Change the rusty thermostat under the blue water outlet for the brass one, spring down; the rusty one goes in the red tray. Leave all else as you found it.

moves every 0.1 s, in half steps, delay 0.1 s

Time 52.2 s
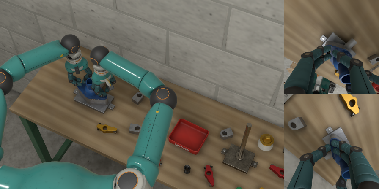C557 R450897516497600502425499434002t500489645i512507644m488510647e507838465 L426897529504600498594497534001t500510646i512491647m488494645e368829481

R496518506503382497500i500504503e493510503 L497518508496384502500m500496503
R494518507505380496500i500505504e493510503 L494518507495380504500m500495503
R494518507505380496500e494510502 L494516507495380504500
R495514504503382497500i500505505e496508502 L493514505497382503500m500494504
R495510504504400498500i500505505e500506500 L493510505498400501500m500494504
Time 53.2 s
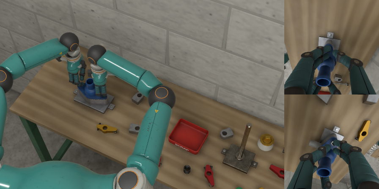C557 R448893515497600502479501402005t500489645i512513650m488510647e507837466 L425895530503600498558500582005t500510646i512490647m488487648e368826481

R497494493500524500500i500497497 L508502492504618498500m500502499
L506512493504614498500m500503499
L504520494502596499500m500503499
L499520498500518500500m500502499
L500522504498436501500
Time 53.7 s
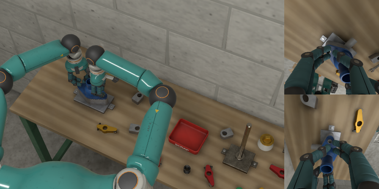C557 R448892514498600502469501405003t500489645i512510647m488510647e507836465 L426896528503600499598498517003t500510646i512490647m488491646e368829481

L499520507496394502500
L497518508496382502500
L496518506496380502500m500498503e501492497
L493516505498380501500e499486498
L493514503497384503500m500498504
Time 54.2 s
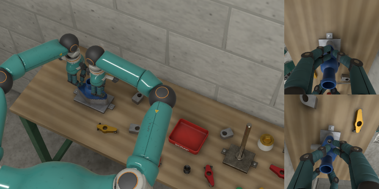C557 R448892514498600502469501405003t500489645i512510647m488510647e507836465 L424897530504600499535500594002t500510646i512490647m488492645e368826481

L494510502497402503500m500497504
L500502504500478500500
L505496502502560499500
L509496501504602498500m500497502
L510496498504614498500
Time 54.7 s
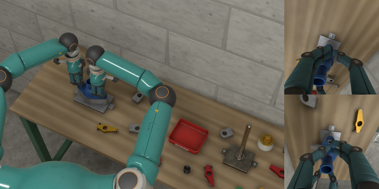C557 R448892514498600502469501405003t500489645i512510647m488510647e507836466 L425896530503600498539500592003t500510646i512490647m488489648e368826481

L507498495504618498500m500500499
L506502493503618497500m500501498
L504512494503614497500e496510502
L504518494504596498500m500501499
L502518499500518500500
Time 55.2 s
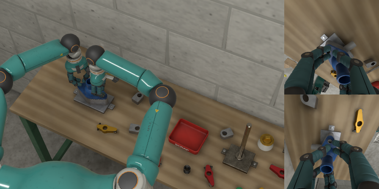C557 R448892514498600502469501405003t500489645i512510647m488510647e507836465 L426896528503600499599497513002t500510646i512490647m488491646e368828481

L500520504498436501500
L498518505496394502500m500498502
L496518506496382502500
L494518507496380502500m500497503
L493518505496380502500m500497504
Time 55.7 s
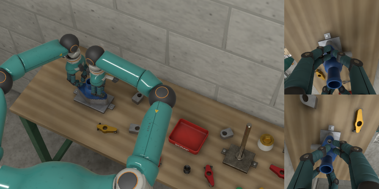C557 R448892514498600502469501405003t500489645i512510647m488510647e507836465 L425897529504600498555499584002t500510646i512490647m488492644e368827481

L493514503497382503500e504486498
L494510502497400503500m500496504
L499502503498480501500
L504492500502564499500m500496503
L505482485504604498500
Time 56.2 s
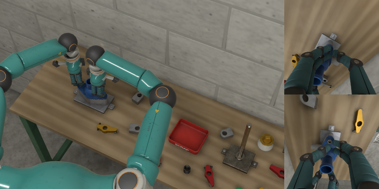C557 R448892514498600502469501405003t500489645i512510647m488510647e507836465 L424896530503600498519501598003t500510646i512490647m488490648e368825481

L498474470504604498500m500499500
L497482477502566499500m500502499
L499494492500524500500m500502498
L502502499500504500500
Lm500501499
